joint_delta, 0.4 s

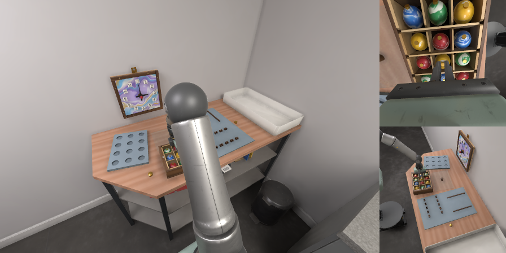R joints 4 32 -8 105 1 42 85, 536 -106 74, 0 -7 -100, -99 12 -1, 8. Torso joints 530. Camera 9 109 704, 69 -37 -62, -47 -88 0

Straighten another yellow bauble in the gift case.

R497505498495497505503499
